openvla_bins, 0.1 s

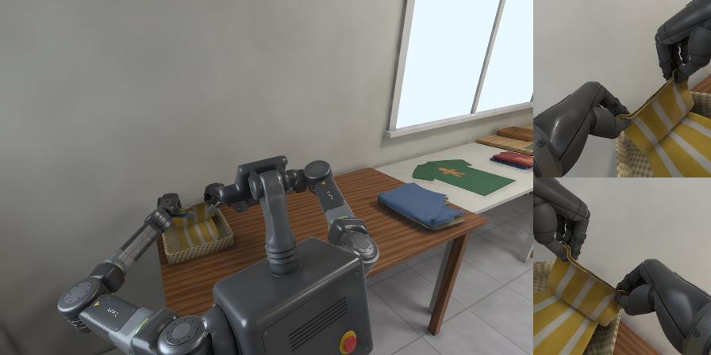R -251 101 1170, -42 49 76, -54 -81 23, 0, tips 15 41 123, 22 51 126, 3 48 125, -13 47 121, -28 49 110. L -367 128 1123, -5 40 91, 13 91 -39, 0, tips 16 -38 124, 21 -51 126, 5 -47 124, -13 -47 122, -27 -49 110. Base. Camera 701, -5 -91 -41

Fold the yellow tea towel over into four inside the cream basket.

129 126 125 128 128 128 0 128 128 128 128 128 128 128 128 128 128 128 128 128 128 128 129 126 125 128 128 128 0 128 128 128 128 128 128 128 128 128 128 128 128 128 128 128 128 128 128
